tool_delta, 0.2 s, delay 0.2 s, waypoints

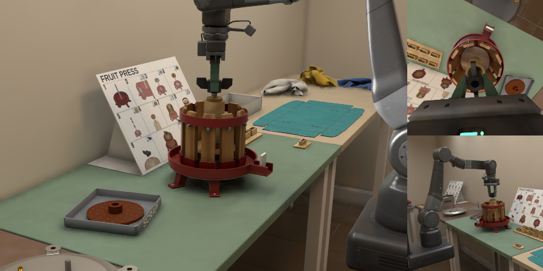R 34 284 1430, 0 100 0, 0 0 -100, 36. Base. Camera 542, 1 28 96, 100 -2 0

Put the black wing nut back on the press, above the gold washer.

R500500503500500535490 B500500500
